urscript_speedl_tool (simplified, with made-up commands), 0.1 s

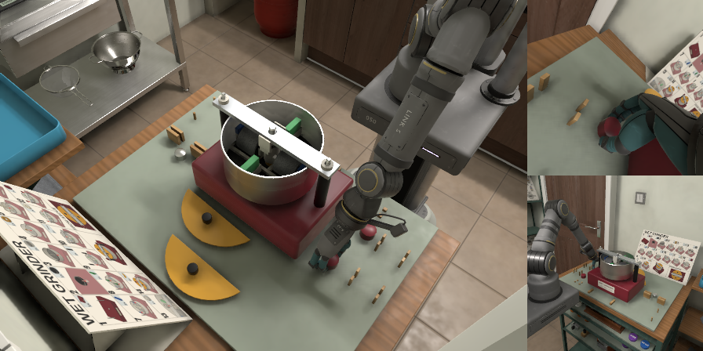R 139 796 368, 8 99 6, -82 10 -57, 28, tips 13 19 104, 20 59 106, 6 59 105. Base. Camera 828, 0 81 59, 100 0 0

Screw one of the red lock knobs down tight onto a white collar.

speedl(in_tool([-0.009, -0.008, -0.057, 0.00, 0.00, 0.00]), a=5)
rq_move(215)
set_thumb([0.000, 0.000, 0.000])
set_index([0.000, 0.000, 0.000])
set_middle([0.000, 0.000, 0.000])
set_base([0.000, 0.000, 0.00])
